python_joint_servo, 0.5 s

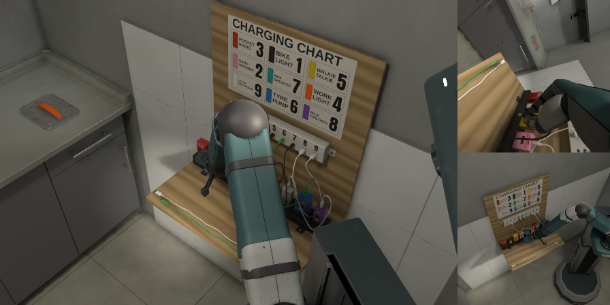R joints 94 47 102 -16 -38, 4 -633 1001, -39 -23 -89, 42 -90 5, 0, tips 16 35 124, 16 55 125, 7 44 63. Torso joints 784. Base. Camera 241 335 1989, -21 -71 -67, -96 28 0
arm.servo_j([1.645, 0.820, 1.777, -0.273, -0.660])
arm.gripper.move(0.000)
arm.move_thumb(0.016, 0.035, 0.124)
arm.move_index(0.016, 0.055, 0.125)
arm.move_middle(0.007, 0.044, 0.063)
torso.move(0.784)
base.move(0.000, 0.000, 0.000)

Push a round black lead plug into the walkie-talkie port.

arm.servo_j([1.712, 0.930, 1.461, -0.135, -0.701])
arm.move_thumb(0.016, 0.044, 0.121)
arm.move_index(0.018, 0.046, 0.122)
arm.move_middle(0.007, 0.045, 0.063)
